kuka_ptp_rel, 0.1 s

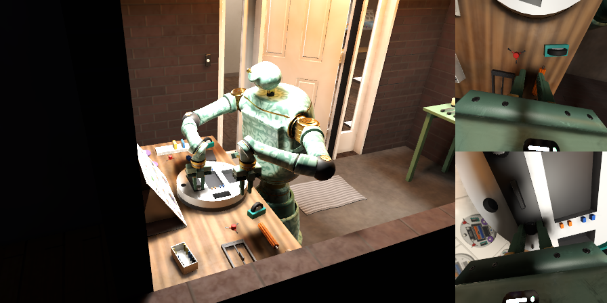R joints 89 8 -84 79 -139 112 144, 517 4 89, -1 -1 -100, -94 34 0, 24. L joints 99 58 -82 119 132 -118 -3, 442 253 179, 0 0 -100, -97 25 0, 24. Torso joints 259. Base. Camera 1227 1141 1022, -53 -69 -49, -80 60 3

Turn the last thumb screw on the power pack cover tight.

R: PTP_REL {A1 -0.06, A2 0.14, A3 0.07, A4 0.32, A5 -0.15, A6 -0.09, A7 0.39}
R: GRIP(40.5)
L: PTP_REL {A1 0.02, A2 0.02, A3 0.00, A4 0.05, A5 0.01, A6 0.00, A7 0.03}
